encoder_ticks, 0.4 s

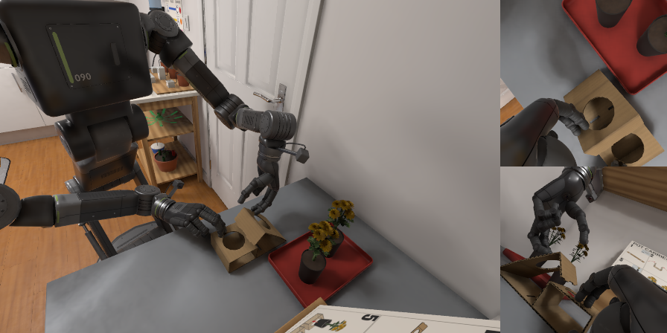R joints 38 19 -96 86 120 66 -67, 462 38 818, 75 22 -62, 59 18 78, 36, tips 15 21 124, 25 72 126, 7 72 125, -10 41 66, -21 39 60. L joints 42 21 -30 81 49 -103 103, 500 130 891, -17 -75 -64, -21 -61 77, 57, tips 15 -10 124, 24 -83 125, 6 -83 125, -10 -41 66, -22 -39 60. Torso joints 354. Base. Camera 775 -229 1339, -51 64 -58, 75 66 6
2477,2261,956,3030,3408,2795,1284,36,15,21,124,25,72,126,7,72,125,-10,41,66,-21,39,60,2521,2285,1707,2970,2605,875,3222,57,15,-10,124,24,-83,125,6,-83,125,-10,-41,66,-22,-39,60,354,0,0,2048

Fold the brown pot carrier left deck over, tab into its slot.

2474,2260,953,3020,3421,2785,1285,21,15,21,124,24,71,125,5,53,119,-10,41,66,-21,39,60,2568,2348,1751,2913,2646,846,3133,58,15,-10,124,23,-83,125,6,-84,125,-10,-41,66,-21,-39,60,354,0,0,2048
